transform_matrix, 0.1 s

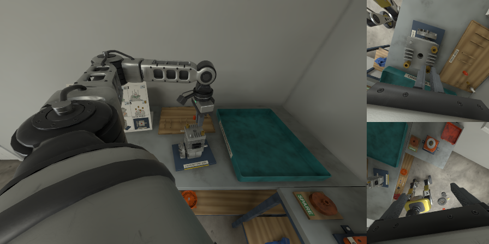R 346 -208 541, 0 0 -100, 0 -100 0, 110. L 380 337 204, 0 0 -100, 40 92 0, 12. Base. Head 53 42. Camera 90 67 556, 45 59 -67, 80 -60 0
right matrix: 1.000 0.000 0.001 0.346 0.000 -1.000 0.000 -0.208 0.001 0.000 -1.000 0.541; gripper: 0.110
left matrix: -0.918 0.396 -0.004 0.380 0.396 0.918 0.003 0.337 0.004 0.002 -1.000 0.204; gripper: 0.012
base: 0.000 0.000 0.000
head: 0.924 0.734

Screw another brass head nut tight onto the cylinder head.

left matrix: -0.918 0.396 0.003 0.381 0.396 0.918 -0.002 0.337 -0.004 -0.001 -1.000 0.204; gripper: 0.022
